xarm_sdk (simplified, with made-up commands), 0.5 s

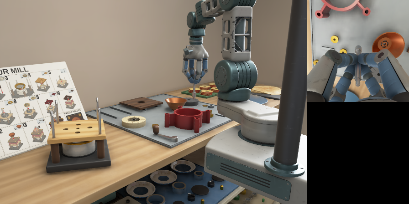R 481 -203 171, 0 -1 -100, 84 -54 1, 5, tips 0 -11 157, 12 0 157, 0 13 157, -12 0 158. Base. Camera -265 817 397, 68 -69 -26, -71 -70 0
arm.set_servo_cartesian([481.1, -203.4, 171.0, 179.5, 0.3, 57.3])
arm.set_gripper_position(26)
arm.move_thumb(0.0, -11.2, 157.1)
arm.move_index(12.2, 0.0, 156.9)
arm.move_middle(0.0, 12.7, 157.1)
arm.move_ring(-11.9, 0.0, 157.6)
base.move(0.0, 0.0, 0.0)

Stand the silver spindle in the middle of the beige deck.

arm.set_servo_cartesian([479.7, -76.6, 200.4, 179.9, 0.1, 57.4])
arm.set_gripper_position(0)
arm.move_thumb(0.0, -3.5, 153.3)
arm.move_index(1.5, 0.0, 151.1)
arm.move_middle(0.0, 0.9, 150.5)
arm.move_ring(0.7, 0.0, 150.6)
base.move(-0.1, 0.0, 0.0)
